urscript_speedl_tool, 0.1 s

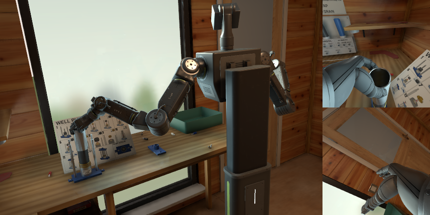R 606 184 1727, -87 -12 48, 46 16 87, 81, tips 13 -10 103, 18 89 104, 3 90 105, -11 90 102, -24 88 86. L -443 397 1171, -38 79 48, 78 -1 63, 53, tips 12 -7 105, 20 -73 106, 5 -73 105, -9 -36 47, -18 -35 42. Base. Camera 656, -2 26 97, 100 8 0

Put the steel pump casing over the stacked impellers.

speedl(in_tool([0.000, 0.000, 0.000, 0.00, 0.00, 0.00]), a=5) # right
rq_move(0) # right
set_thumb([0.000, 0.000, 0.000]) # right
set_index([0.000, 0.000, 0.000]) # right
set_middle([0.000, 0.000, 0.000]) # right
set_ring([0.000, 0.000, 0.000]) # right
set_little([0.000, 0.000, 0.000]) # right
speedl(in_tool([-0.048, -0.003, 0.065, 0.00, 0.00, 0.00]), a=5) # left
rq_move(134) # left
set_thumb([0.000, 0.000, 0.000]) # left
set_index([0.000, 0.000, 0.000]) # left
set_middle([0.000, 0.000, 0.000]) # left
set_ring([0.000, 0.000, 0.000]) # left
set_little([0.000, 0.000, 0.000]) # left
set_base([0.000, 0.000, 0.00])
